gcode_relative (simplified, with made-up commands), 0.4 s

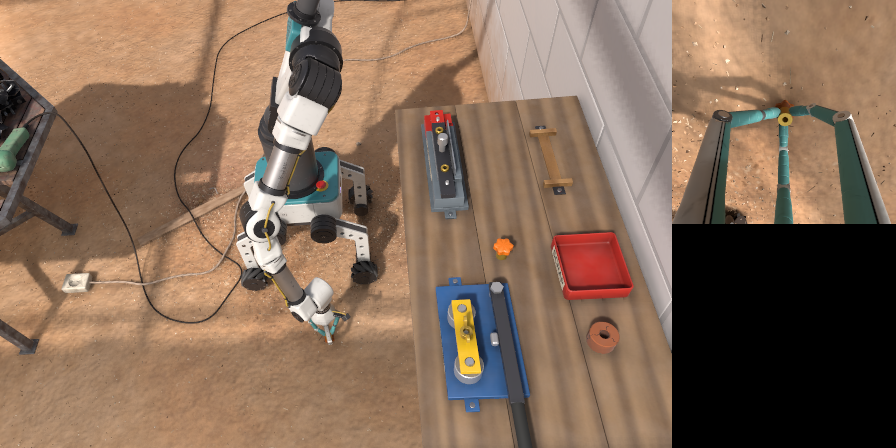R 73 -420 33, 0 0 -100, -75 -66 0, 16, tips 0 -13 198, 13 8 199, -13 7 199. Base. Camera 294 -1316 1865, -8 60 -80, 99 0 -11

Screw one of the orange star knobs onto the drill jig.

G91 G1 X3.0 Y0.0 Z6.4 A-0.2 B-0.4 C0.0 S0.8
